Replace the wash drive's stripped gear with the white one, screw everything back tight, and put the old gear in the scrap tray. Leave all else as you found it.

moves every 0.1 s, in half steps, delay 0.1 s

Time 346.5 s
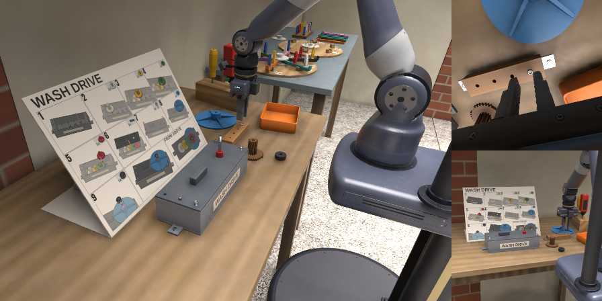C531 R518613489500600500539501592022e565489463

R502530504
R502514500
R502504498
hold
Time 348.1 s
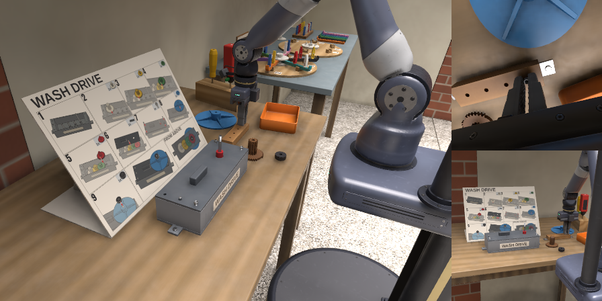C531 R518615489500600500539500592008e564489463

R495444486
R489442471
R482450451
R474462431
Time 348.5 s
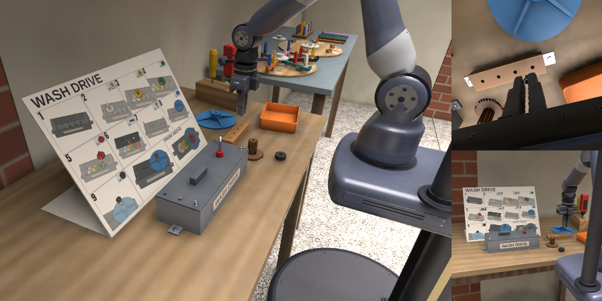C531 R516603484500600500539500592008e570485456

R465474410
R459486396
R456494388
R454498385
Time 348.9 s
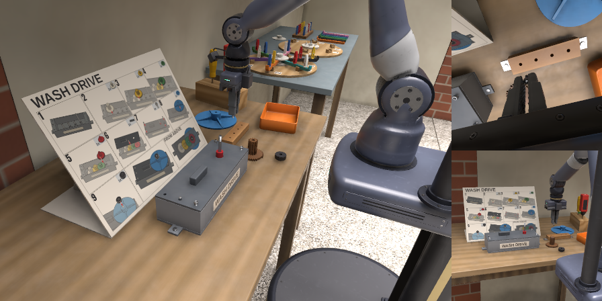C531 R507598463500600501539499592008e568484446

R454500383
R456498386
R454498385
R454498385
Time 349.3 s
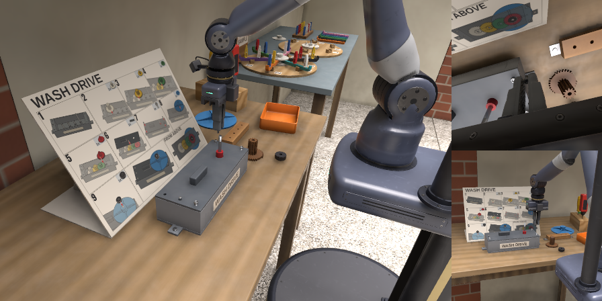C531 R497598438500600501539499592008e562487436

R454500383
R456498386
R456498386
R456498390
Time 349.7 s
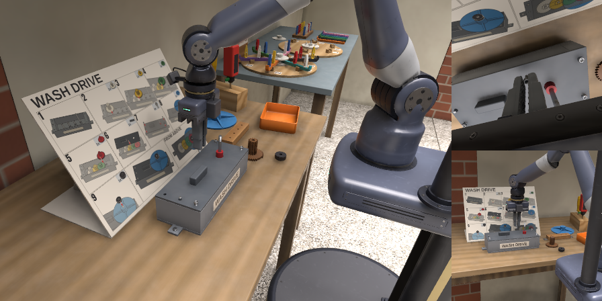C531 R487598412500600501539499592008e555493425

R459498398
R465498410
R470498426
R477498443
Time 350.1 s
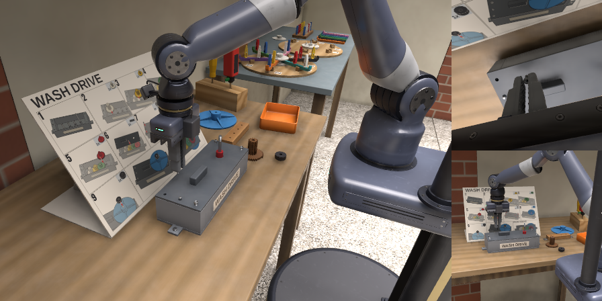C531 R478598390500600500539500592008e548501415

R486498459
R491498476
hold
R500498500
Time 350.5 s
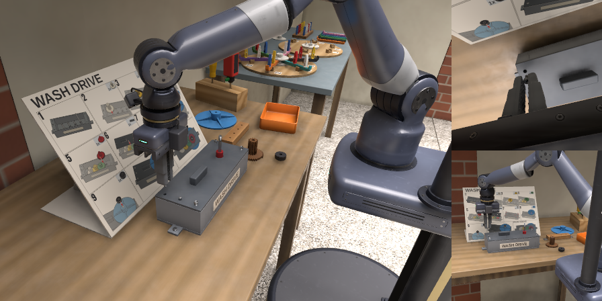C531 R475598382500600500539500592008e546504412

hold
hold
R502510502
R502518502
R502518502
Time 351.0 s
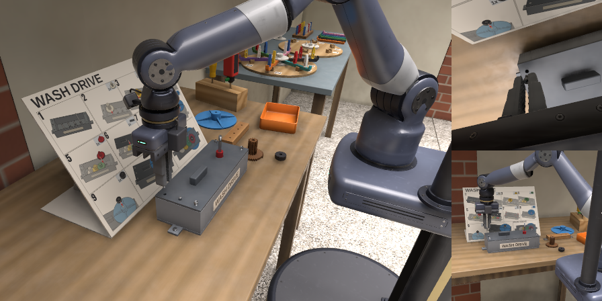C531 R475598382500600500539500592008e546504412

R502514502
R502510502
R502508500
R502510500
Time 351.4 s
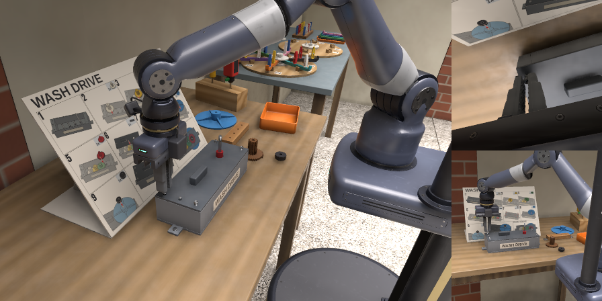C531 R475602382500600500539500592008e545505411

R504512500
R502508502
hold
hold
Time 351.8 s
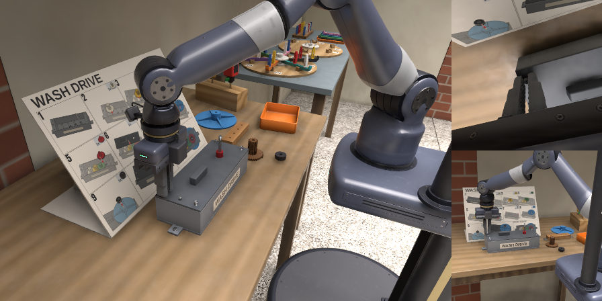C531 R475605382500600500539500592008e544506411

R502498502500500500540
R502498502500500500540
R502498500500500500540
R502498500500500500540
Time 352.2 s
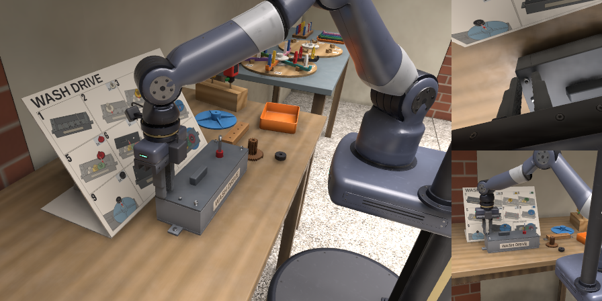C531 R475605382500600500539500592027e544506411

R502498500500500500537
hold
hold
hold
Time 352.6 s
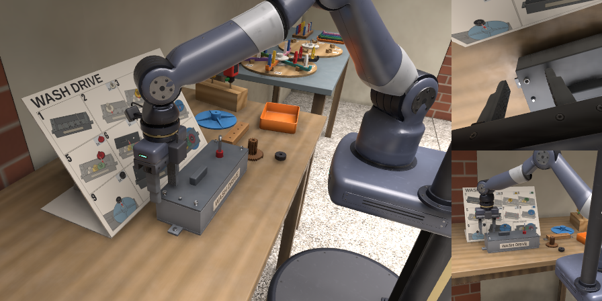C531 R475605382500600500539500592063e544506411

hold
hold
R504488504500500502500
R503470510
R509458524502502504500
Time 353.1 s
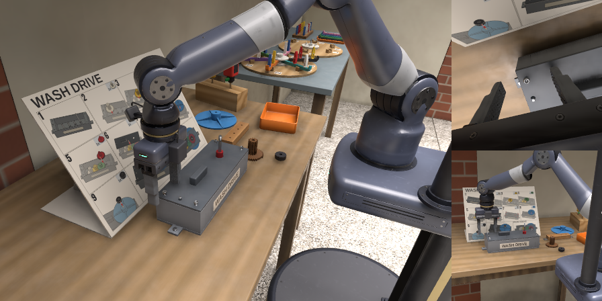C531 R475603383500600500539500592068e545504412

R516460545504502506500
R523468567505502510500
R529478590507502514500
R535486606509504516500
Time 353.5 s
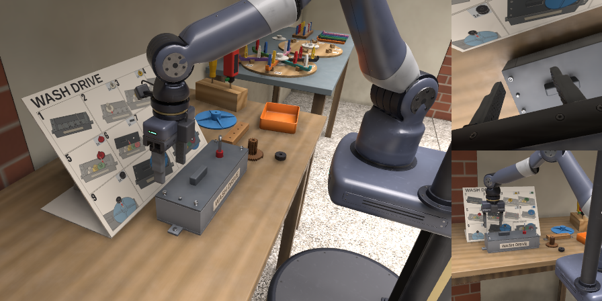C531 R478596394493600503540500592068e554495419

R536488618511504517500
R538490622511504519500
R540490622511504519500
R540490622511504519500
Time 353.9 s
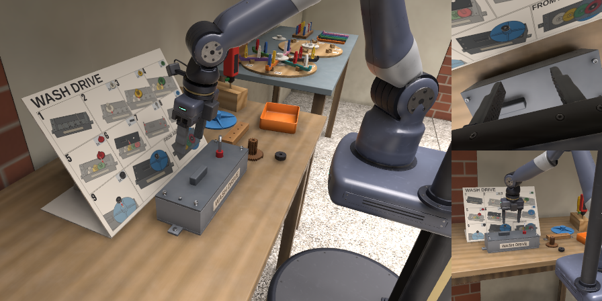C531 R486593420480597511543499590068e566485429

R538490622511504519500
R540490624511504519500
R540490624511504519500
R538490622511506519500
